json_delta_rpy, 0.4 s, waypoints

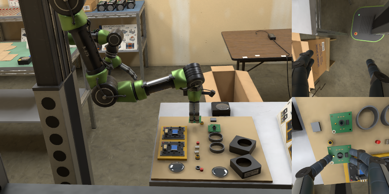R 505 -81 999, 1 1 -100, -5 -100 -1, 41, tips 0 -29 145, 12 30 146, -12 30 146. L 137 220 1031, 34 0 -94, -94 0 -34, 126, tips 0 75 145, 12 -74 147, -12 -74 147. Base. Camera 489 -1396 1762, -13 88 -45, 99 11 -6

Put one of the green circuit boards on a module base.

{"right": {"position": {"x": -76.8, "y": -64.6, "z": -1.8}, "rotation": {"roll": -0.2, "pitch": 0.4, "yaw": 3.1}, "grip": 0.21, "thumb": {"thumb_x": 0.0, "thumb_y": 4.0, "thumb_z": -0.8}, "index": {"index_x": 0.0, "index_y": -4.1, "index_z": -0.7}, "middle": {"middle_x": 0.0, "middle_y": -4.0, "middle_z": -0.6}}, "left": {"position": {"x": -0.1, "y": 0.0, "z": 0.0}, "rotation": {"roll": 0.0, "pitch": -0.1, "yaw": 0.0}}, "base": {"forward": 0.1, "left": 0.1, "turn_left": 0.0}}
